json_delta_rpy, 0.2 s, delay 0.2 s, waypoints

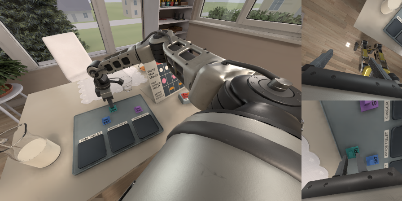R 524 -198 807, -1 1 -100, -93 37 1, 26. L 222 337 1107, 0 0 -100, 0 -100 0, 110. Base. Head -48 46. Camera 94 -60 1231, 47 -52 -72, -74 -67 0

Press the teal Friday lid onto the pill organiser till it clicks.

{"right": {"position": {"x": 1.9, "y": -0.4, "z": -8.6}, "rotation": {"roll": -0.1, "pitch": -0.3, "yaw": -0.2}}, "left": {"position": {"x": -0.2, "y": -0.3, "z": 0.1}}, "base": {"forward": 0.1, "left": -0.1, "turn_left": 0.0}}
